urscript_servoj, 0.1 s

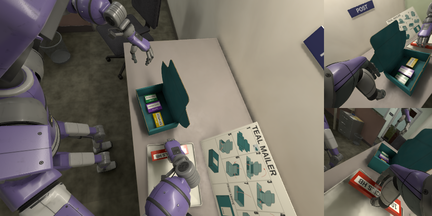R joints 75 63 -69 92 108 -59 -70, 450 -244 55, 0 0 -100, 11 99 0, 40, tips 16 20 124, 21 74 125, 4 74 125, -13 74 122. L joints 74 70 -51 124 74 -62 29, 450 193 206, -8 -16 -98, -91 43 0, 40, tips 16 -19 124, 21 -74 125, 4 -74 125, -13 -75 122. Torso joints 455. Base. Camera 318 -316 810, 22 36 -91, 94 -34 9
servoj([1.3066, 1.0930, -1.2114, 1.6071, 1.8797, -1.0278, -1.2134]) # right
rq_move(150) # right
set_thumb([0.016, 0.020, 0.124]) # right
set_index([0.021, 0.074, 0.125]) # right
set_middle([0.004, 0.074, 0.125]) # right
set_ring([-0.013, 0.074, 0.122]) # right
servoj([1.2996, 1.2261, -0.8816, 2.1709, 1.2849, -1.0741, 0.5004]) # left
rq_move(149) # left
set_thumb([0.016, -0.019, 0.124]) # left
set_index([0.021, -0.074, 0.125]) # left
set_middle([0.004, -0.074, 0.125]) # left
set_ring([-0.013, -0.075, 0.122]) # left
set_torso([0.455])
set_base([0.000, 0.000, 0.0000])

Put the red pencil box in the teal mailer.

servoj([1.3373, 1.1433, -1.2047, 1.7354, 1.8148, -0.9704, -0.9829]) # right
rq_move(190) # right
set_thumb([0.016, 0.037, 0.121]) # right
set_index([0.021, 0.065, 0.124]) # right
set_middle([0.004, 0.069, 0.124]) # right
set_ring([-0.013, 0.070, 0.121]) # right
servoj([1.2982, 1.2255, -0.8827, 2.1704, 1.2834, -1.0734, 0.5006]) # left
set_thumb([0.015, -0.020, 0.124]) # left
set_index([0.021, -0.075, 0.125]) # left
set_middle([0.004, -0.075, 0.125]) # left
set_base([0.000, 0.000, 0.0001])
